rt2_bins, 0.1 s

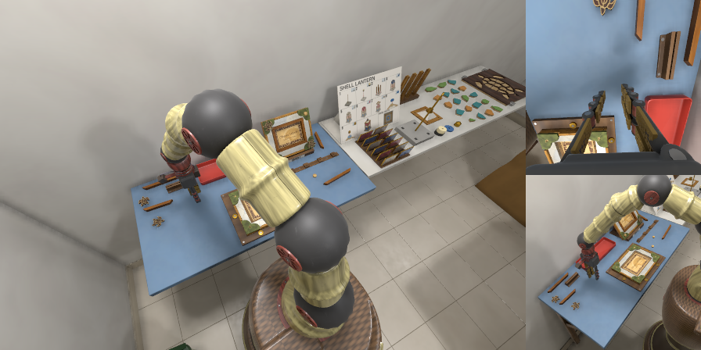R 596 144 80, -1 -1 -100, 99 -11 -1, 33. Base. Camera 41 156 899, 50 -30 -81, -52 -86 0

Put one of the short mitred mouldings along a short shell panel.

0 137 145 128 128 128 126 198 128 128 128
